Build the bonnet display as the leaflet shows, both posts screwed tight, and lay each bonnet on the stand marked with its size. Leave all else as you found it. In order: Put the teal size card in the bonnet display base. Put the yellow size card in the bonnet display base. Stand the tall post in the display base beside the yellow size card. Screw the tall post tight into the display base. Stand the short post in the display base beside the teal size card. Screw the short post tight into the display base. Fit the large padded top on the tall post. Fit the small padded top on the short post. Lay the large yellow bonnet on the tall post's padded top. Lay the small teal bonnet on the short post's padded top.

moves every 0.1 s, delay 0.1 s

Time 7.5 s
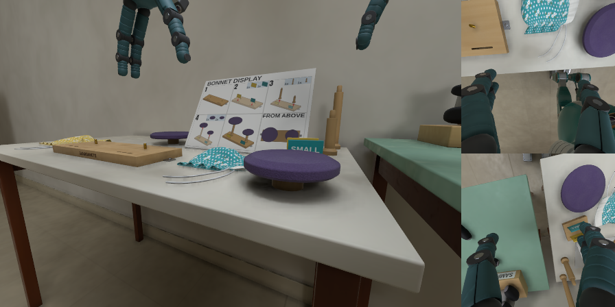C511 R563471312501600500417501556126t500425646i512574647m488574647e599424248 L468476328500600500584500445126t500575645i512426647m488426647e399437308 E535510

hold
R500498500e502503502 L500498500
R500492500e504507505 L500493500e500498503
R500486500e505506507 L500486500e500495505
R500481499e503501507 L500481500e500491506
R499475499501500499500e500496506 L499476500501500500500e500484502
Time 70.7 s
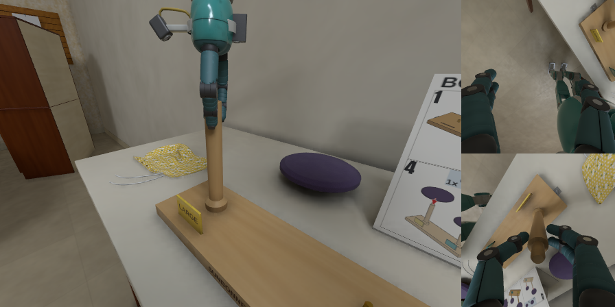C524 R494516322498600499489501599029t500477645i512522647m488523646e558436288 L416477286500600500600500503126t500575645i512426647m488426647e384418218 E500523

R501500500501446500500
R501500500501446501500t500499500m500501500
R501501500501446501500e505509503
R501500501501447500500
R500499501502446500500
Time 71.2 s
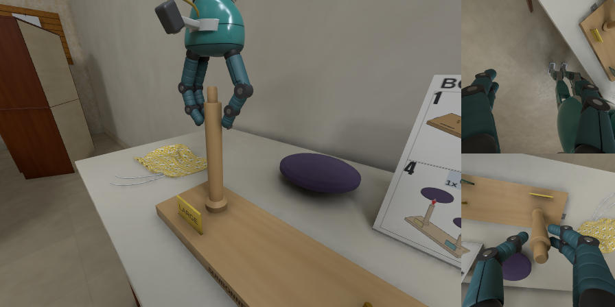C524 R494516322498600499410499545031t500476645i512523647m488523646e561442290 L416478286500600500600500503126t500575645i512426647m488426647e384418218 E500523

R500501501501446500500e502509503
R501500501501450500500
R500500500501468500500
hold
hold
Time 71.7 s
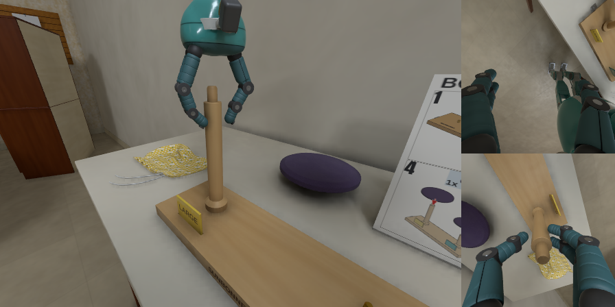C524 R495516323499600500408499460031t500475645i512523647m488524646e562446291 L416477286500600500600500503126t500575645i512426647m488426647e384418218 E500523

R500500500
Rt500504500i500496500m500496500
Ri500495500
Rt500504500i500495500m500496500
Rt500504500i500501500m500495500
Rt500504500i500501500m500501500
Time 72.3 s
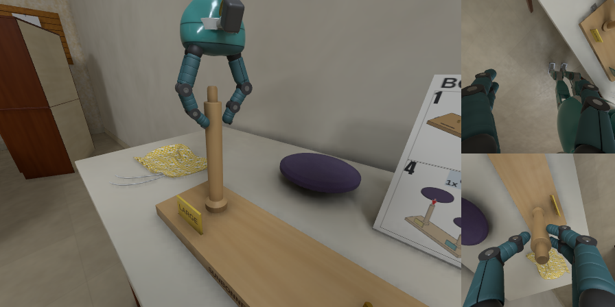C524 R494516323499600500409499459025t500479645i512520647m488521646e562446291 L416477286500600500600500503126t500575645i512426647m488426647e384418218 E500523

Rt500504500m500501500
Rt500503499i500496499m500496499
Rt500508497i500490497m500489497
Rt500514494i500485495m500484495
Rt500516493i500485495m500484495
R501500500500503500500t500517492m500484494
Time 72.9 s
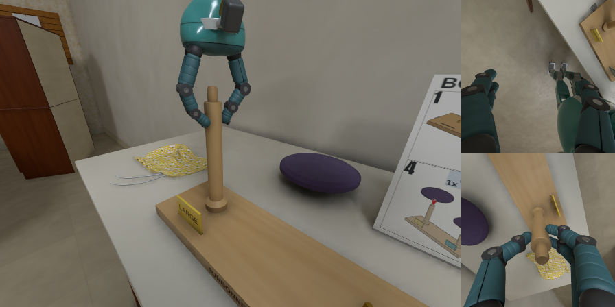C524 R494516323499600500409499459019t500483645i512519646m488519646e562446291 L416477286500600500600500503126t500575645i512426647m488426647e384418218 E500523

R500500500499522500500t500518492i500486495e499494498
R500500500499543500500i500485495m500484494
R500500500499553500500t500520491i500483494m500482493
R500499500499554500500t500521490m500481493e497490497
R499500500499554500500t500522489i500482493
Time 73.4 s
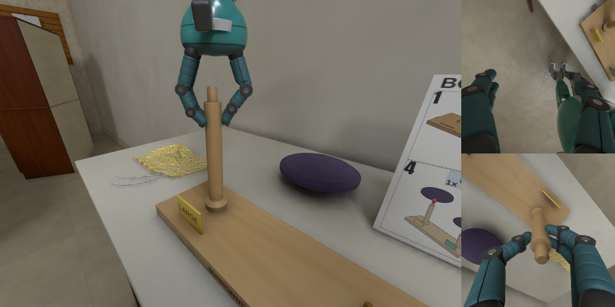C524 R494516323498600499401498510018t500483645i512518646m488518646e561443290 L416477286500600500600500503126t500575645i512426647m488426647e384418218 E500523

R499500500499555500500
R499500501499555500500e494490497
R499500501498554500500
R499500502499554499500e492490496
R499500502499555499500
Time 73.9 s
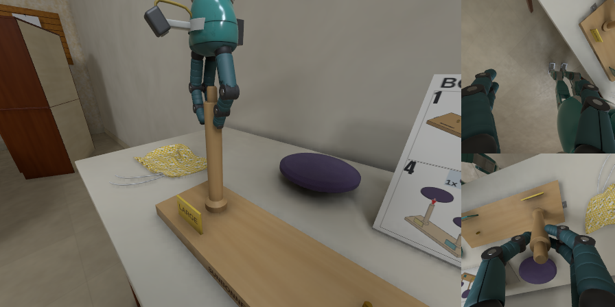C524 R494516322498600499456500590018t500483645i512518646m488518646e559438289 L416477286500600500600500503126t500575645i512426647m488426647e384418218 E500523

R499500502499555500500e492489495
R499500502499554500500
R499500502499554500500
R500500503499554500500e493490495
R500500503499554500500
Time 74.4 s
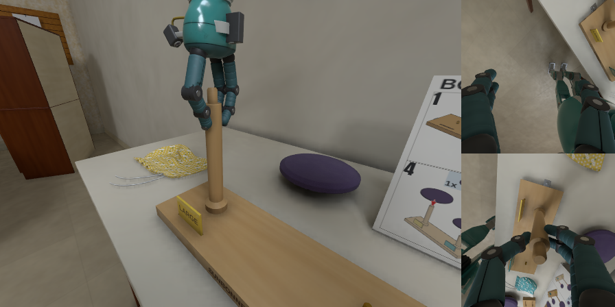C524 R494517322499600499553501585018t500482645i512517646m488517646e555433286 L416478285500600500600500503126t500575645i512426647m488426647e384418218 E500523

R500500503499555500500e489489494
R500500503499555500500
R500500503499550500500
R501500502499531500500e494494496
R501500502500512500500
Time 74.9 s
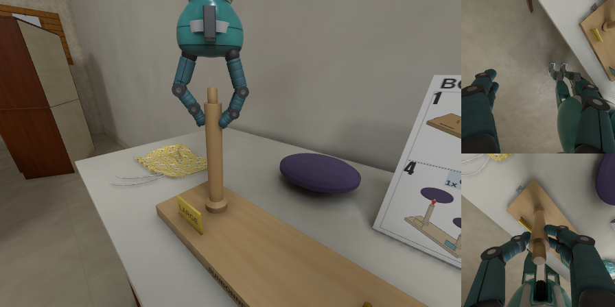C524 R493517323499600499600501502018t500482645i512517646m488517646e550428283 L416477285500600500600500503126t500575645i512426647m488426647e384418218 E500523

Ri500484494
hold
Rt500518492i500488496m500487495
R501500502500498501500t500506498i500496499m500495499
R501500502500494501500t500499500i500501500m500501500
R500500501501477500500t500498500i500502500m500502500
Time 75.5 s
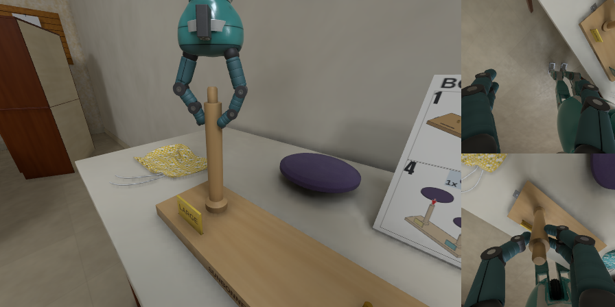C524 R494516323499600499600501492019t500482645i512517646m488518646e549427282 L416477285500600500600500503126t500575645i512426647m488426647e384418218 E500523

R500500501501459500500t500498500i500503500m500503500
R500500500501451501500t500498500i500504500m500503500e509508505
R500500499501450501500i500503500
R500500498501449500500t500498499
R501501499501450500500e507509505
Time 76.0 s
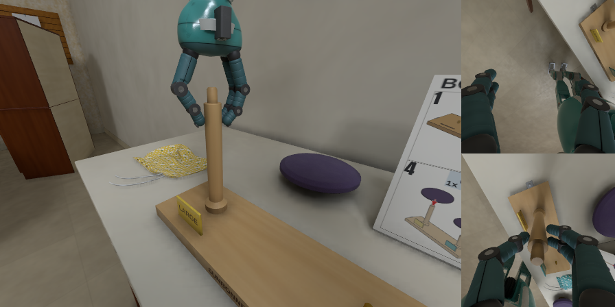C524 R493516323498600499582502557027t500478645i512522646m488522647e553431285 L416478285500600500600500503126t500575645i512426647m488426647e384418218 E500523

R501500500501450500500t500499500i500501500m500501500
R501500500501450500500
R501500499501450501500t500499501m500501500e508509504
R501500499501450501500
R501500500501450500500
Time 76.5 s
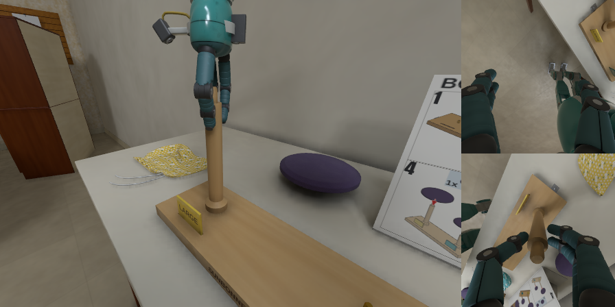C524 R494516322499600499502501600030t500476645i512523646m488523647e557436287 L416477285500600500600500503126t500575645i512426647m488426647e384418218 E500523

R500501500501450500500i500501500e506509503
R500500500501450501500
R501500500501450500500e505507502
R502500501501450500500
R501500501501450500500
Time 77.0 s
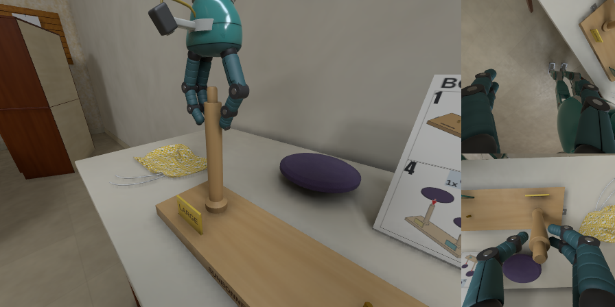C524 R494516322499600499420499561031t500475646i512524646m488523647e560441289 L416477286500600500600500503126t500575645i512426647m488426647e384418218 E500523

R501501501501450500500e503507502
R500500501501450501500
R500500501501450501500
R500500500501453500500e502505501
R500500500501471500500
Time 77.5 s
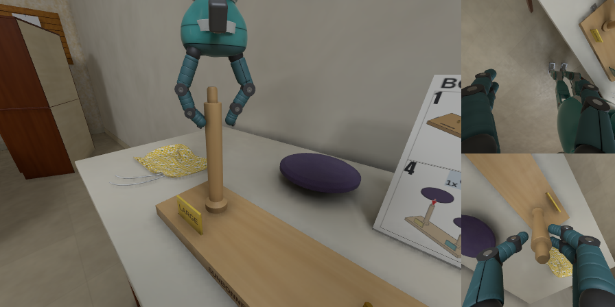C524 R495516323498600499404498472031t500475646i512524646m488523647e562446291 L416477286500600500600500503126t500575645i512426647m488426647e384418218 E500523

R499499500500489500500
R500500500
hold
Rt500505500i500497500m500496500
Ri500496500m500495500
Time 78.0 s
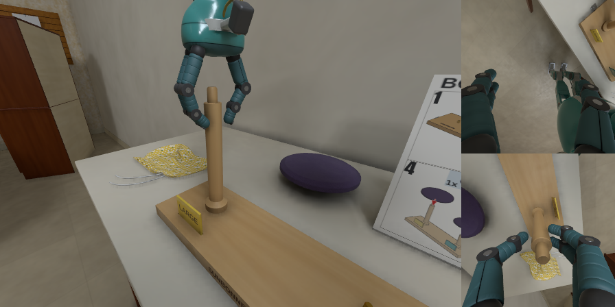C524 R495516323498600499415498447031t500476646i512524646m488523647e562446291 L416477286500600500600500503126t500575645i512426647m488426647e384418218 E500523

Rt500505500i500496500m500495500
Rt500505500i500496500m500500499
Rt500505500i500496500m500501500
Rt500501500i500499500m500498500
Rt500509496i500493497m500490497
Rt500516492i500487495m500484494
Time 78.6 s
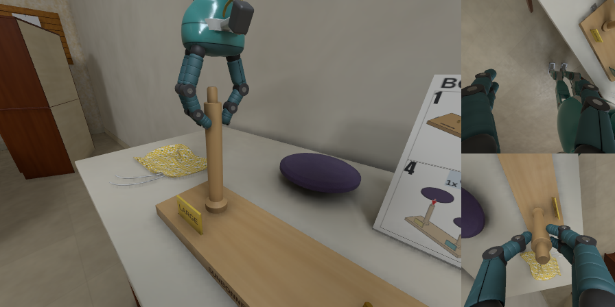C524 R495516323498600499415498448022t500482646i512520647m488521647e562446291 L416477286500600500600500503126t500575645i512426647m488426647e384418218 E500523

R500500500500504500500t500516492i500487495
R500500500500521500500t500516493i500487496m500484495
R500499500500540500500t500516493i500486496
R500499500499549500500t500517493e497491498
R500500500499551500500t500518492i500485495m500483494
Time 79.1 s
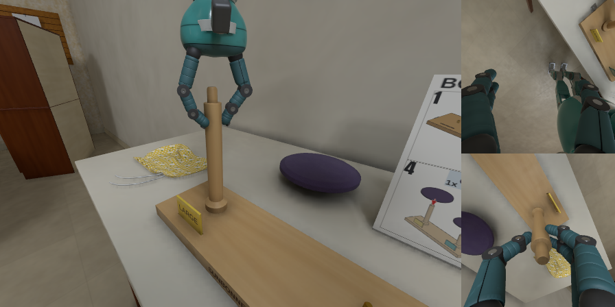C524 R494516323498600499401498485018t500483645i512519646m488519646e562445291 L416477286500600500600500503126t500575645i512426647m488426647e384418218 E500523

R499500500499551499500t500521490i500484493m500482493
R499500500499551499500t500523489i500482493m500481493e495491497
R499500501499551500500
R499500501499551500500e495490497
R499500501499551500500
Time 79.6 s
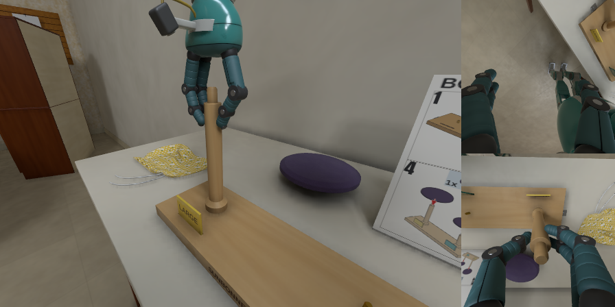C524 R494516322498600499430499572018t500483645i512518646m488518646e560441289 L416477286500600500600500503126t500575645i512426647m488426647e384418218 E500523

R499500502499550500500
R499500502499550500500e494490496
R500500502499551500500
R500500502499551499500
R500500502499551499500e491490495
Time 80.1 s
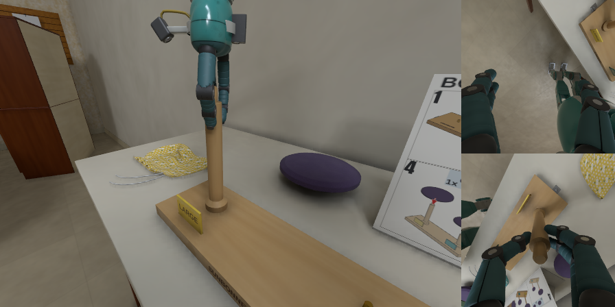C524 R494516322498600500517501599018t500483645i512517646m488518646e557435288 L416477286500600500600500503126t500575645i512426647m488426647e384418218 E500523

R500500503499551500500
R500500503499551500500
R500500503499551500500e492491495
R501500502499551500500
R501500502499551500500e489488493
